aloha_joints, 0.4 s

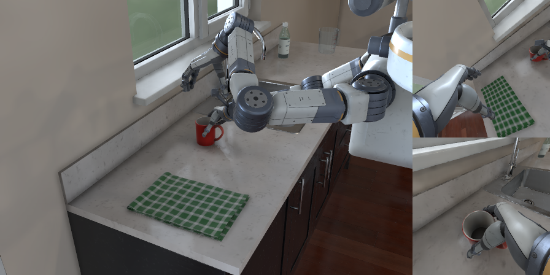R joints 51 9 -53 40 -6 -50 127, 680 -162 977, 58 27 -77, 42 -91 0, 96, tips 15 -13 123, 21 106 124, 4 106 125, -13 107 121, -27 101 104. L joints 88 41 -60 102 63 -98 52, 503 142 1282, 0 0 -100, -100 0 0, 96, tips 15 11 123, 21 -104 125, 4 -105 125, -13 -106 122, -28 -103 103. Torso joints 746. Camera -48 1151 1749, 43 -77 -48, -88 -47 -2
[1.538, 0.713, -1.039, 1.785, 1.093, -1.711, 0.901, 1.00, 0.015, 0.011, 0.123, 0.021, -0.104, 0.125, 0.004, -0.105, 0.125, -0.013, -0.106, 0.122, -0.028, -0.103, 0.103, 0.896, 0.157, -0.925, 0.703, -0.110, -0.872, 2.218, 1.00, 0.015, -0.013, 0.123, 0.021, 0.106, 0.124, 0.004, 0.106, 0.125, -0.013, 0.107, 0.121, -0.027, 0.101, 0.104, 0.746]

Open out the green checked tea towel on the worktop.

[1.404, 0.778, -1.070, 1.939, 1.015, -1.649, 0.997, 0.62, 0.015, -0.011, 0.124, 0.021, -0.082, 0.125, 0.004, -0.083, 0.125, -0.012, -0.084, 0.122, -0.027, -0.084, 0.109, 0.890, 0.255, -0.875, 0.979, -0.039, -1.062, 2.111, 1.00, 0.016, -0.012, 0.123, 0.021, 0.107, 0.124, 0.004, 0.106, 0.125, -0.013, 0.106, 0.122, -0.028, 0.103, 0.103, 0.746]
